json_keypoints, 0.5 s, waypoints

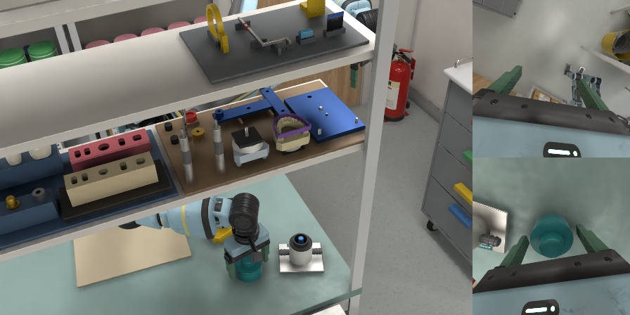R 575 -311 26, -1 0 -100, -21 -98 0, 94. L 377 466 165, 0 0 -100, 0 -100 0, 110. Base. Camera 1254 -899 1161, -58 50 -64, 69 72 -7
{"right": {"points": [576.0, -310.8, 145.8, 587.0, -255.1, 25.6, 563.0, -366.8, 26.0]}, "left": {"points": [376.7, 466.4, 284.5, 376.7, 401.4, 164.5, 376.7, 531.4, 164.5]}, "base": [0.0, 0.0, 0.000]}

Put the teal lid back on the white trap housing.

{"right": {"points": [575.9, -310.8, 144.8, 583.1, -273.1, 24.7, 566.8, -348.6, 24.9]}}
